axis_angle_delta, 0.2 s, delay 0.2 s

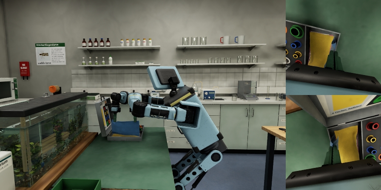R 641 7 174, 7 1 -100, -1 -100 -1, 2. L 465 8 173, 0 -1 -100, 0 100 -1, 2. Base. Camera 304 1541 579, 6 -99 -12, -100 -6 -1

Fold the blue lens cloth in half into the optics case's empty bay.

right position: 0.4 -0.7 -3.0; rotation: 0.79 -0.07 0.61 0.9; gripper: 0.0
left position: 0.4 -0.8 -3.0; rotation: 0.78 0.02 0.63 0.4; gripper: 0.1
base: 0.0 0.0 0.0
